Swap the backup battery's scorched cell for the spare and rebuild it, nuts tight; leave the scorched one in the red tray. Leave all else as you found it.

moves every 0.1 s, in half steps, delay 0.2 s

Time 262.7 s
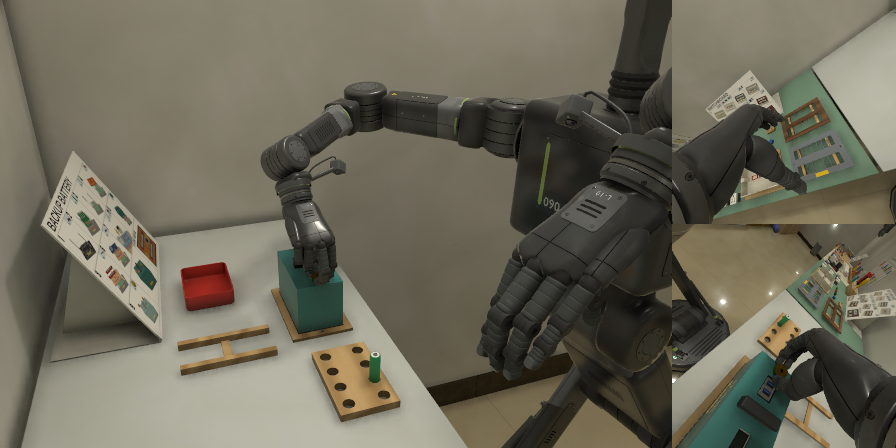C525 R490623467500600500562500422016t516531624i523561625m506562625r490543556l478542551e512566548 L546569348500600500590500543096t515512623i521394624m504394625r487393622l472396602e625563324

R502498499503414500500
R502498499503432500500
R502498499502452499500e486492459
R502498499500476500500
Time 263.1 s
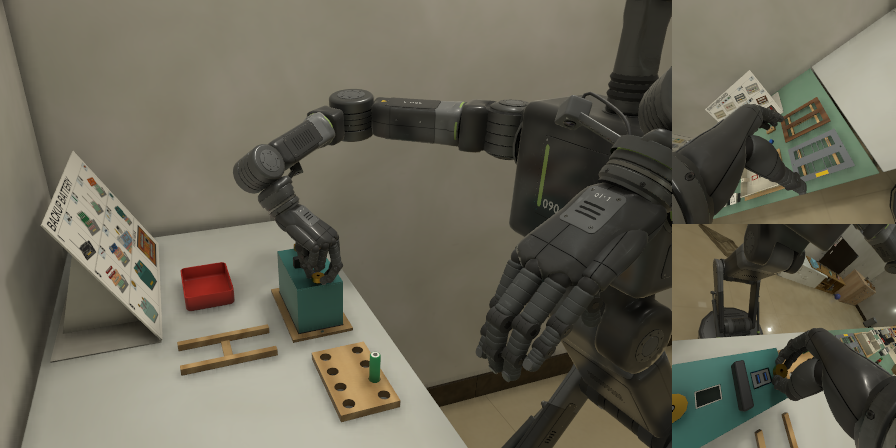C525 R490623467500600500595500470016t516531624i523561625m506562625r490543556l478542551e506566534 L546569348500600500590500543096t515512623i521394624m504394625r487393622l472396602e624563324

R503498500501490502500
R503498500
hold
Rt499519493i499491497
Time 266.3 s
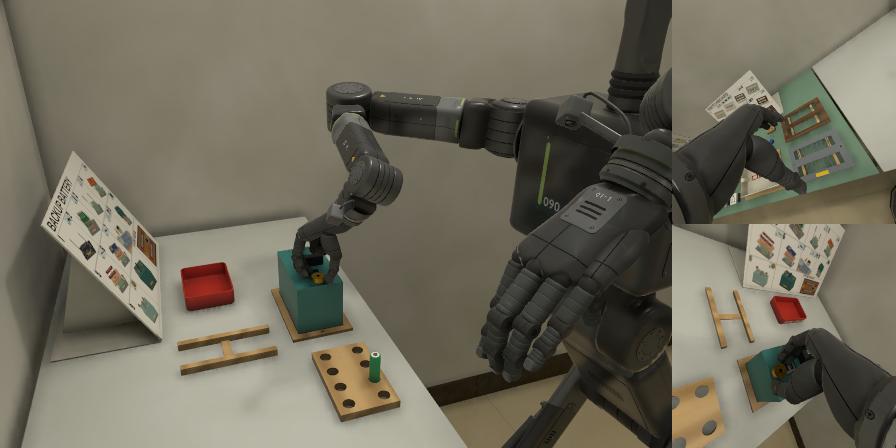C525 R490623466500600499423500564032t515523624i524570625m506570625r490540566l478539559e504559526 L546569348500600500590500543096t515512623i521394624m504394625r487393622l472396602e625563324

R504498502502614499500e504412412
R507504500502582496500e522386406
R501496502502548499500e537378410
R498492504501530502500e534414437
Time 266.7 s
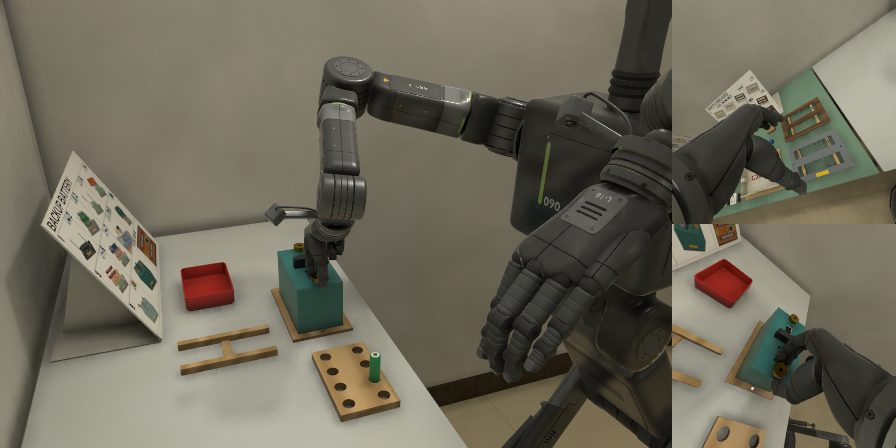C525 R491624466501600500486500599032t515523624i524570625m506570625r490540566l478539559e504541508 L546569348500600500590500543096t515512623i521394624m504394625r487393622l472396602e625562324

R498494504500526500500e523452457
R500498503499522498500e518470466 L501496504
R497498502499522498500e514480471
R498498501500516500500
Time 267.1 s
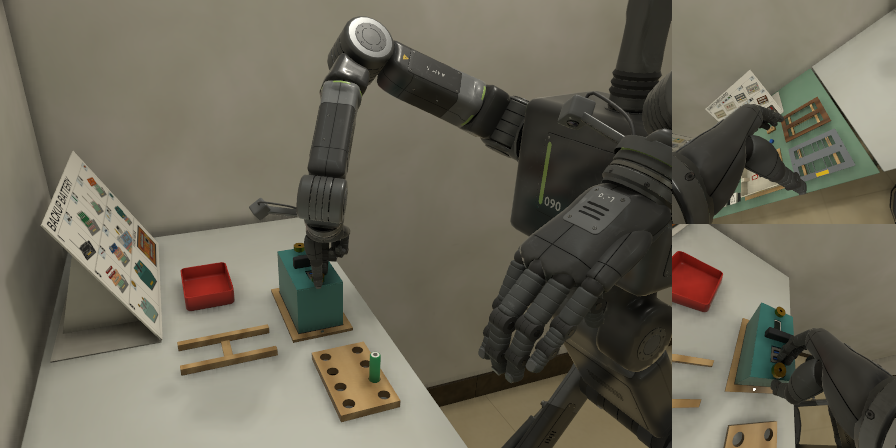C525 R490623466500600500506500600032t515523624i524570625m506570625r490540566l478539559e510528497 L546569348500600500590500543096t515512623i521394624m504394625r487393622l472396602e625562324

hold
R501498504
hold
hold
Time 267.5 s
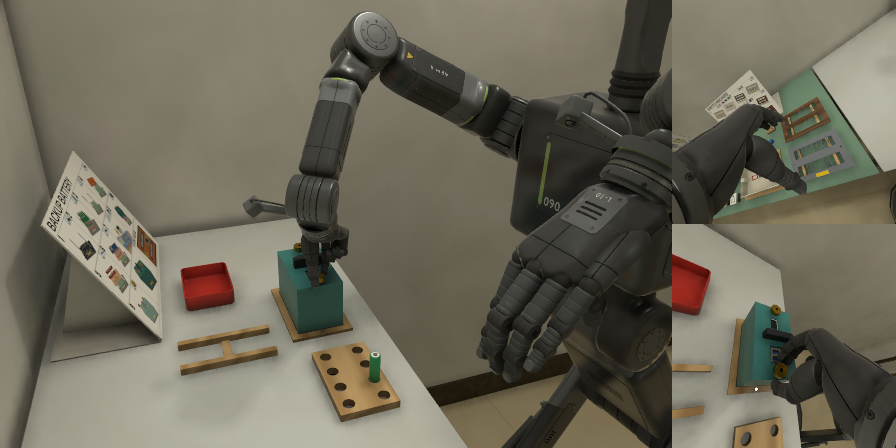C525 R490623466500600500513499599032t515523624i524570625m506570625r490540566l478539559e511527495 L546569348500600500590500543096t515512623i521394624m504394625r487393622l472396602e625562324

hold
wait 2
Rt500503500i500497500m500497500
Rt500504500i500496500m500495500
hold
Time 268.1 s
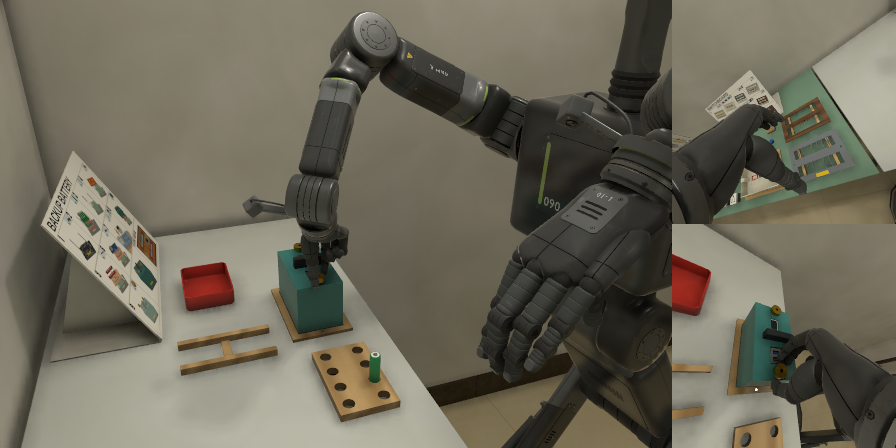C525 R490623466500600501513499599031t515524624i524569625m506570625r490540566l478539559e511527495 L546569348500600500590500543096t515512623i521394624m504394625r487393622l472396602e625562324

Rt500503500i500496500m500495500
Rt500503500i500496500m500495500
Rt500503500i500496500m500495500
Rt500501500i500496500m499500500
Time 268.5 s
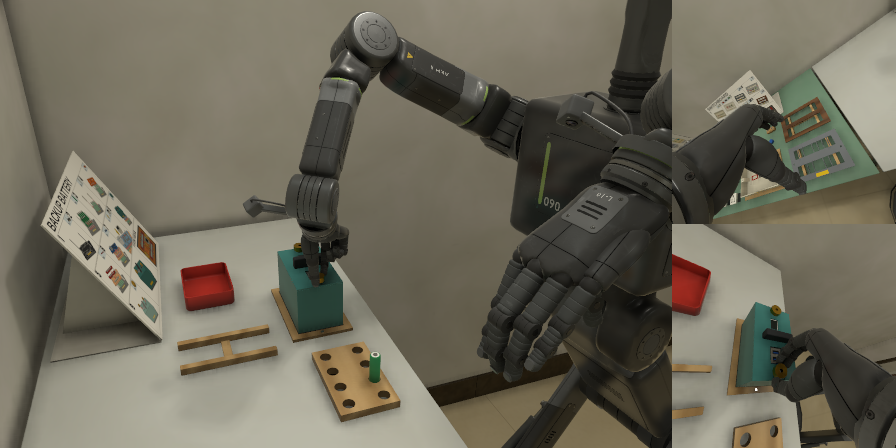C525 R490623466500600500513499599021t515528624i524564625m506564625r490540566l478539559e511527495 L546569348500600500590500543096t515512623i521394624m504394625r487393622l472396602e625562324

Rt500498500i500496500m500501499
Rt500502500i500501500m500498499
Rt500508499i499498499m500495499r500500499l501500499
Rt500511497i499496498m500493498r500500497l501500497
Rm500494498
R504498502500496500500m500494498r500500497l501500497
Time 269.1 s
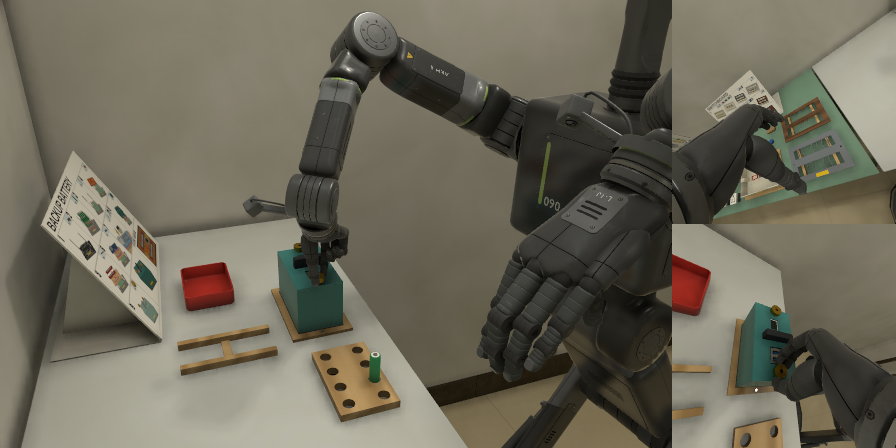C525 R490623466500600500513499599018t516529624i523562625m506563625r490540565l479539559e511527495 L546569348500600500590500543096t515512623i521394624m504394625r487393622l472396602e625562324

R504498502498480501500t500510498r500500497l501500498e496504515
R504498502498460501500m500494498l500500498e488514532
R504500502500436500500t500511497i499495499m499493497r500500497l500500498e481530553
R504500502500416500500t499513496i499494498m499492497l500500498e478542569
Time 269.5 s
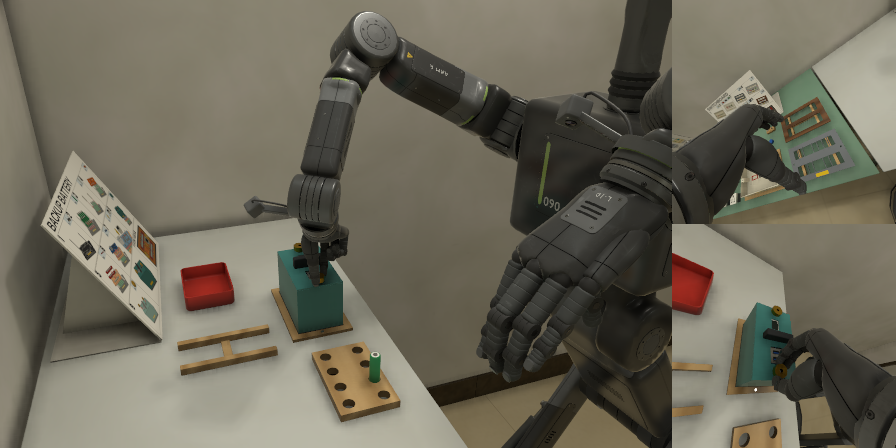C525 R490623466500600500504500600017t516530624i523562625m506562625r490540561l479539555e510528498 L546569348500600500590500543096t515512623i521394624m504394625r487393622l472396602e625562324

R504500502499398498500t499514496i499493498r500501497l500501498e479554588
R504500502500388500500e485554598
R504500502498382501500l500501499e497550607
R505498504498380501500t498513496r500501499l500501499e510546615
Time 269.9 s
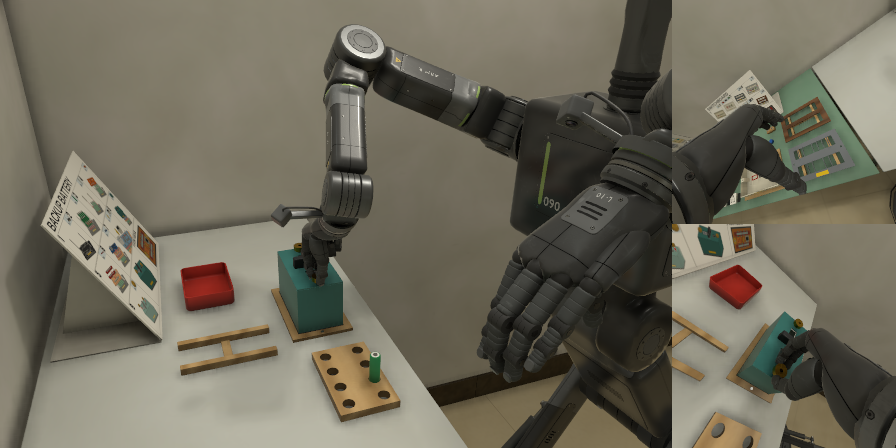C525 R490623466501600500446500584017t517530624i523562625m506562625r490540558l479540553e506537514 L546569348500600500590500543096t515512623i521394624m504394625r487393622l472396602e625562324

R505498504500380500500e522546626
R505500504500380500500e537554633
R505500504498380501500r499501499l500501499
R505498504498386501500
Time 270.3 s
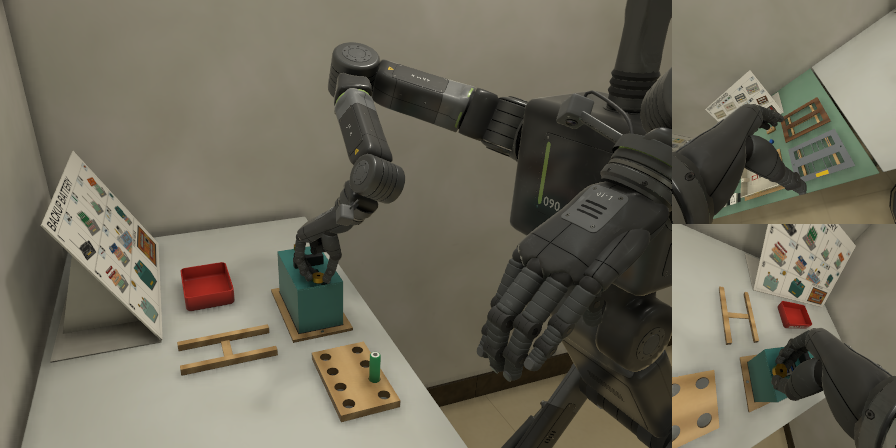C525 R490623466501600501401500516017t516530624i524562625m506562625r490541557l478541551e510547539 L546569348500600500590500543096t515512623i521394624m504394625r487393622l472396602e625562324

R505498504498396501500
R503500505500406500500e544510560
R503500505499414498500
R503500505499426498500t498512496m500491496r500501499
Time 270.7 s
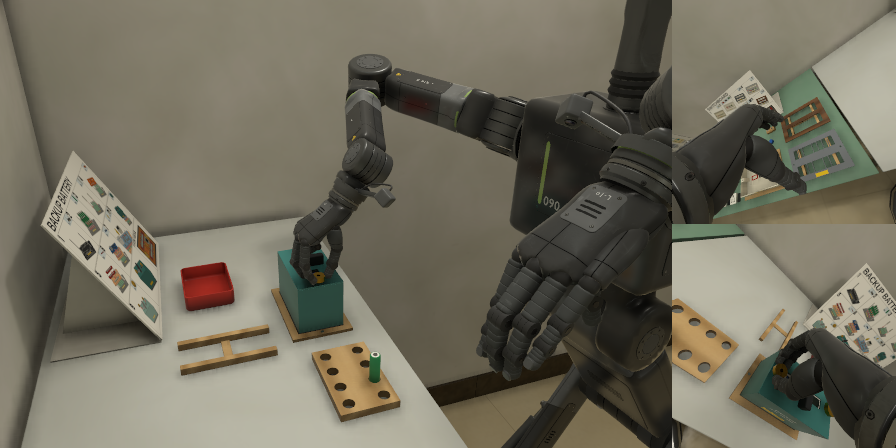C525 R491623466500600501418500443017t516531624i524562625m506562625r490542556l478542551e520552557 L546569348500600500590500543096t515512623i521394624m504394625r487393622l472396602e625562324

R502500503497432500500
R501500504498434501500e502510503
R501500504500434500500e497526502
R501498504500432500500e492538499
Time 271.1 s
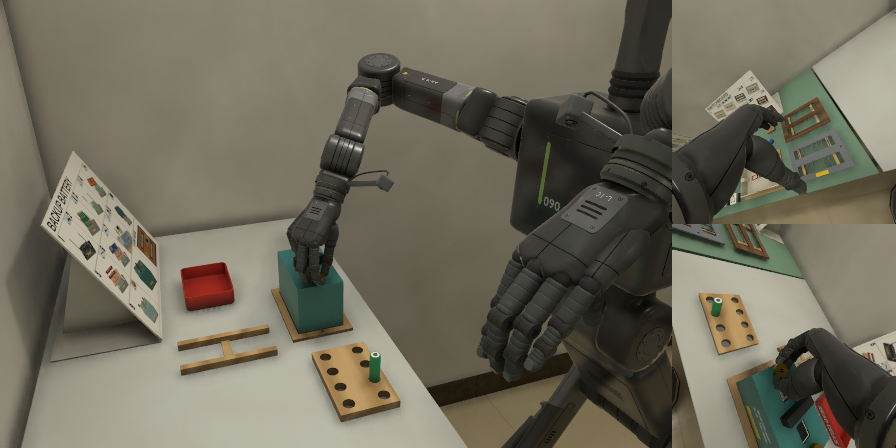C525 R491623466500600500457500410017t515531624i523562625m506562625r490543556l478542551e522552560 L546569348500600500590500543096t515512623i521394624m504394625r487393622l472396602e625562324

R501500504499430498500e484538487
R501500504499424498500e476536476
R500498503499410498500
R500498503500398500500
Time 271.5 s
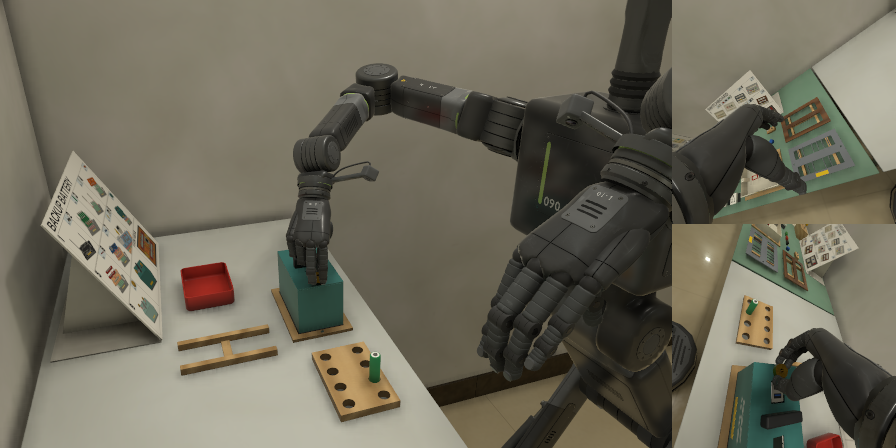C525 R490623467500600500504500400017t515531624i524561625m506562625r490543556l478542551e519559558 L546569348500600500590500543096t515512623i521394624m504394625r487393622l472396602e625563324

R501498502500390500500
R500498500502388499500
R500498500500398497500
R500498500500414497500
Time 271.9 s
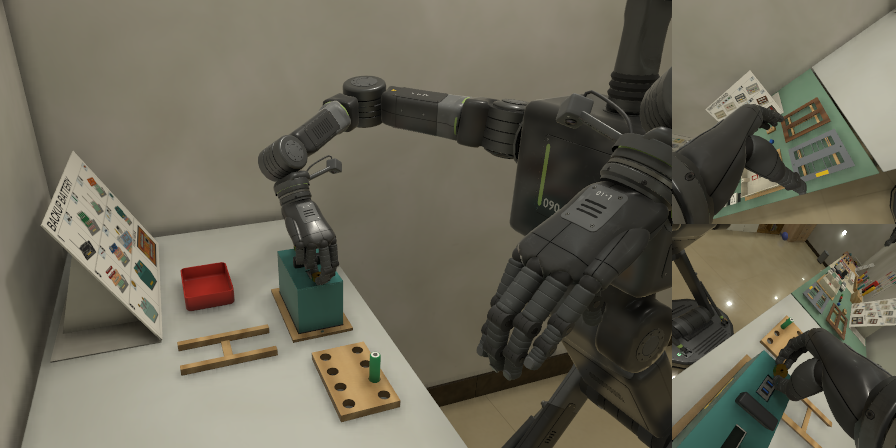C525 R490623467499600500569501428017t515530624i523561625m506562625r490543556l478542551e510563544 L546569348500600500590500543096t515512623i521394624m504394625r487393622l472396602e625563324

R500498500500436500500
R500498500501456502500
R501498502501478502500
hold
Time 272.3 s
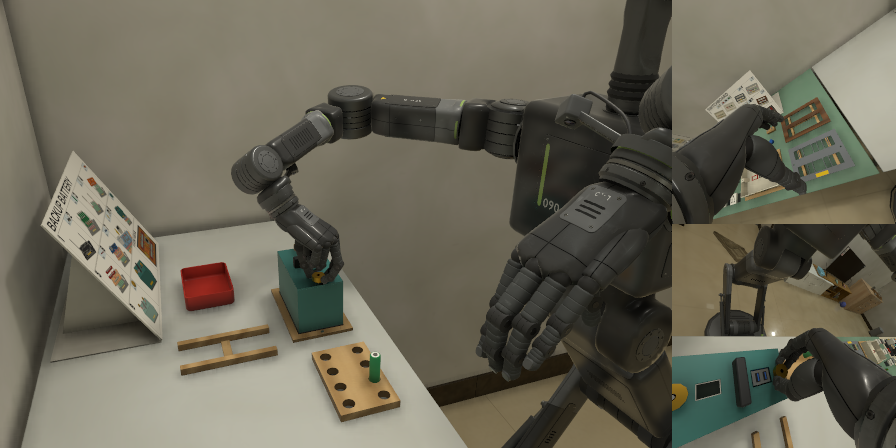C525 R490623467500600500597500475017t515530624i523561625m506562625r490543556l478542551e505564532 L546569348500600500590500543096t515512623i521394624m504394625r487393622l472396602e625563324

Rt500513496i499495498m500491496
hold
Rt500512497i499496499
Rt500505499i500498500m500496499
R502498499500502500500t500499500i501500500m499500500
R500498500500508500500i500501500m500501500
R501498502500516500500t500499500i500502500m500502500
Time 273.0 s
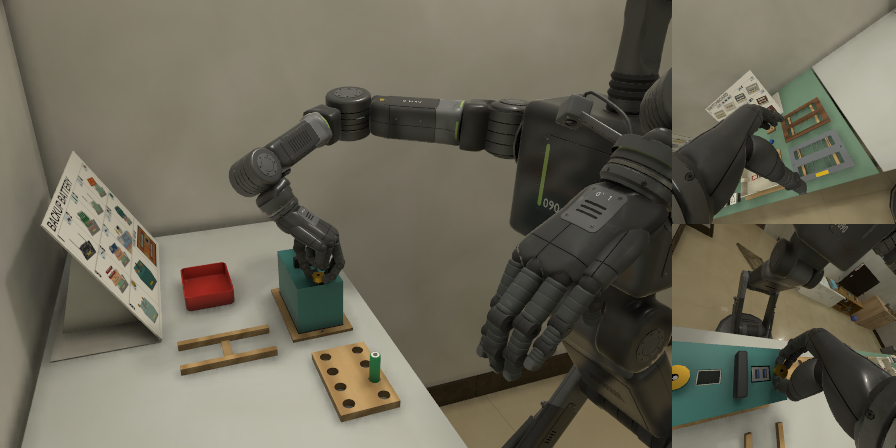C525 R490623467500600500598500481018t515529624i524561625m506562625r490543556l478542551e505564531 L546569348500600500590500543096t515512623i521394624m504394625r487393622l472396602e625563324

R501498502500532500500t500498500i499502500m500502500e510492525
R503496500500554500500t499496500i500504500m500504500 Le500500500
R503496500500578500500t500496500i500506500m500506500r500498504l500498504
R505500504500598500500t500497500i500506500r500499503l500499503e540498585
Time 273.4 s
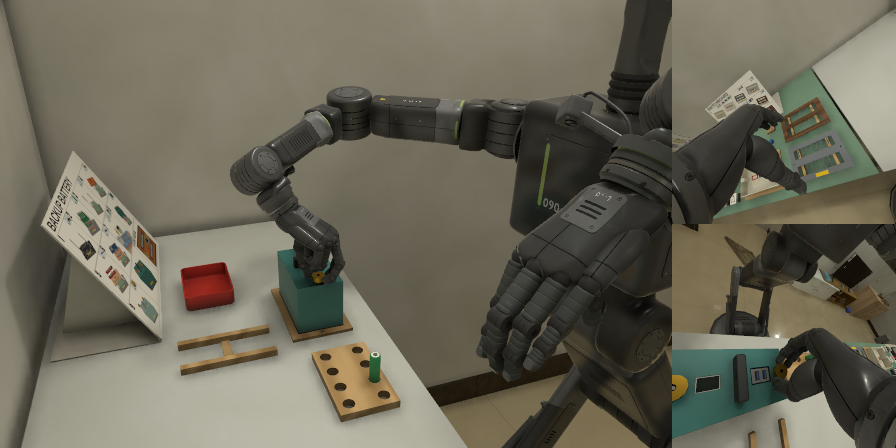C525 R490623467500600500594500465022t515527624i523564625m506565625r490543556l478542551e507563536 L546569348500600500590500543096t515512623i521394624m504394625r487393622l472396602e625562324

R502496503498610501500r500498507l501498506 Le500498500
R502498503498614501500r500499504l501500503
R502494499498606501500l500500503
R502500499498594501500r500500502l500500502
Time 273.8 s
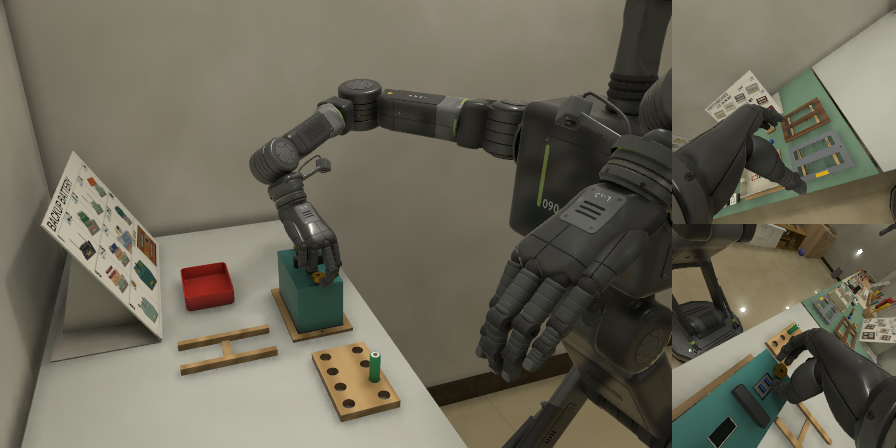C525 R490623467500600501549501413032t515524624i523570625m506570625r490541561l478540556e515561553 L546569348500600500590500543096t515512623i521394624m504394625r487393622l472396602e625562324

R502498499498586501500r500500502
R502496499498580501500r500500502
R503496500500576500500r500500502l500500501
R503498500500574500500
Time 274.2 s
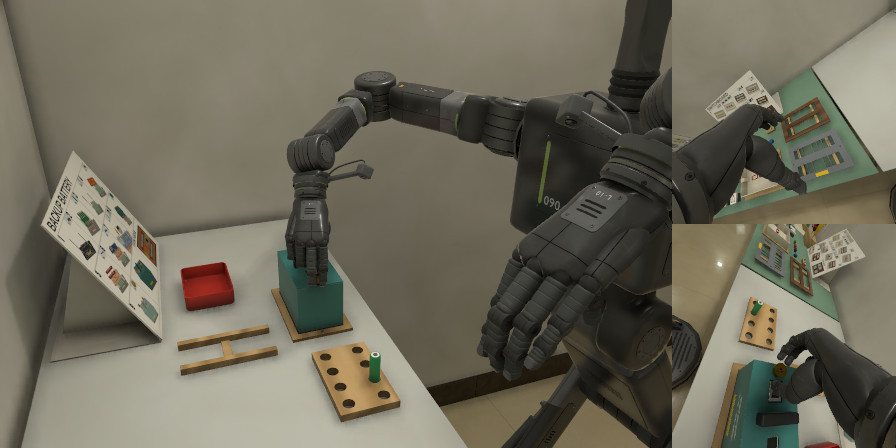C525 R490623467500600501485501401032t515524624i523571625m506571625r490540564l478540558e522560561 L546569348500600500590500543096t515512623i521394624m504394625r487393622l472396602e625563324

R502498499500576500500
R502500499500580500500l501499501
R499498498498586501500
R497498500498596501500
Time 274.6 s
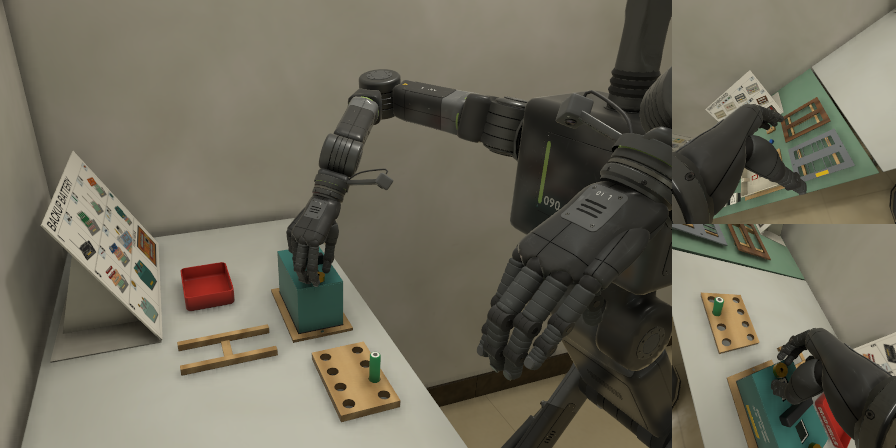C525 R491623467501600501437501422032t515524624i523571625m506571625r490540566l478540559e522560561 L546569348500600500590500543096t515512623i521394624m504394625r487393622l472396602e625563324

R499498498501604502500
R499498498503612500500e437492403
R499498498502614499500
R500498500502616499500
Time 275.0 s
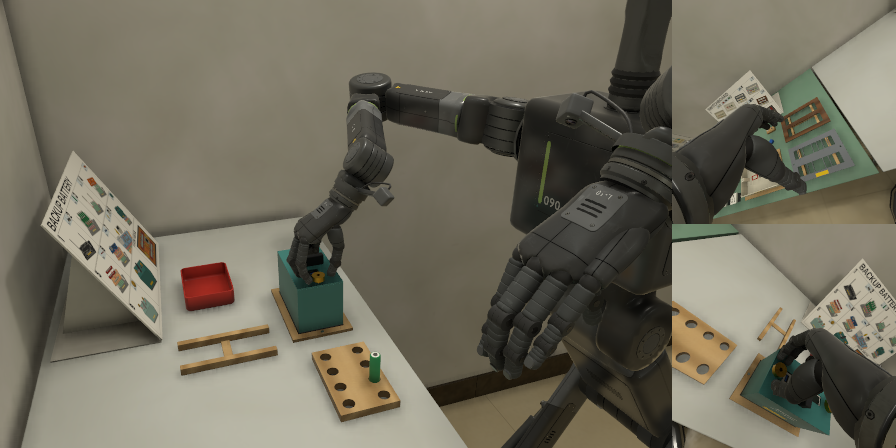C525 R490623467500600499402500479032t515524624i523571625m506571625r490540566l479539560e512560548 L546569348500600500590500543096t515512623i521394624m504394625r487393622l472396602e625563324

R503500500502616499500e455486387 Le502500499
R503500500504616499500e468454391
R501498502504614499500e482432393
R502498503502600499500e494436414
